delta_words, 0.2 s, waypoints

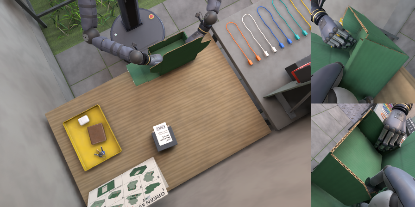R 8 1156 422, 14 97 -17, 91 -6 42, 0, tips 19 41 123, 23 54 125, 5 51 124, -13 48 121, -27 49 109. L 221 1154 520, 10 90 -42, 90 10 42, 4, tips 21 -41 123, 20 -59 125, 4 -61 125, -13 -61 122, -29 -62 109. Base. Camera 1174, 0 99 15, 100 0 0

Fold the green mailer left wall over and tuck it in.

R left 3 down 19 near 2 tipleft 1t500526487i497484493m500494497r501496498l500500500 L right 4 down 6 tipnear 11 ccw 2 tipright 4 close 3t507478490i500519492m500507498r501504499l501503499 B500500500
